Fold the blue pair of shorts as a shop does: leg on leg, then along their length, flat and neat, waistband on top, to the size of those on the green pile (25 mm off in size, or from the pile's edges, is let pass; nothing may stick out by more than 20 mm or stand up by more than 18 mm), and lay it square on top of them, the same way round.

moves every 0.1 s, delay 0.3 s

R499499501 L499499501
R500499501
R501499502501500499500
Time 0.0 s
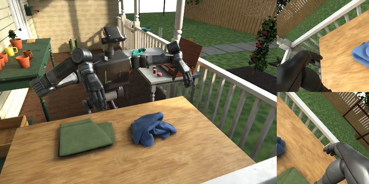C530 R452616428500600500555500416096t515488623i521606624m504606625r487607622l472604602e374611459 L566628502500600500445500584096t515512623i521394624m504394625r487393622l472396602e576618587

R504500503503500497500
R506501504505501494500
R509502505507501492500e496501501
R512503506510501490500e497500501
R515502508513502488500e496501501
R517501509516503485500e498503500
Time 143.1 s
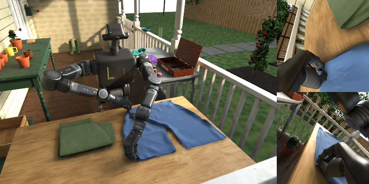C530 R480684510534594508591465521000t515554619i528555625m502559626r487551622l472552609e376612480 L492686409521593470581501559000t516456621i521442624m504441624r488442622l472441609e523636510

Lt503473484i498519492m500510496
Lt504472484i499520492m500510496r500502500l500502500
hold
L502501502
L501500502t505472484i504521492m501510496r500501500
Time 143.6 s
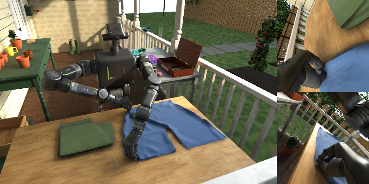C530 R480684510534594508591465521000t515554619i528555625m502559626r487551622l472552609e376612480 L492686409521593470581501559000t516455621i520442624m504442624r488445622l472443609e523636511

Li504521491l500501500
L501501501t505471483r500501500
Lm501511495r500501500
hold
hold
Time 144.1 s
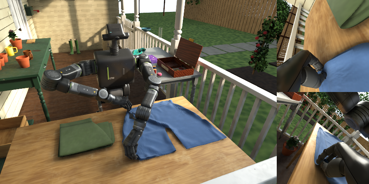C530 R480684510534594508591465521000t515554619i528555625m502559626r487551622l472552609e376612480 L492686409521593470581500559000t515455621i516443625m504443625r488447622l472445609e523636511

hold
Re497504500
Re495508500
Re495512501
Re495513501
R501499501e494515501
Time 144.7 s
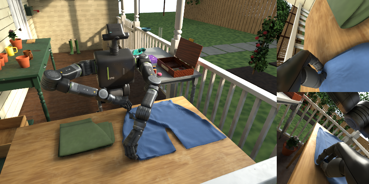C530 R480684510534594508592465521000t515554619i528555625m502559626r487551622l472552609e375614480 L493686409521593470581500559000t515455621i516443625m505443625r488448622l472446609e523636511

Re492517501 Li503521491
Re492522503
Re491524504 Lm500511495
Re491528505 Ll500501500
Re492529505 Lt501470483r500501500
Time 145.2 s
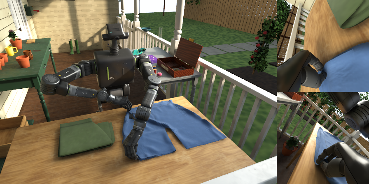C530 R480684510534594508591465521000t515554619i528555625m502559626r487550622l472552609e371623481 L493686409521593469581501559000t517455621i521443625m505443625r488448622l472446609e523636511

R501498501e494523505 L500502504
R501495501e497510502 L501498504500500499500
R501490501e500498500 L502490503m500511495
R502486502499500501500e502492498 L504479503499500499500
R504481503 L505470503t500472484i494520491m500510495l501501500
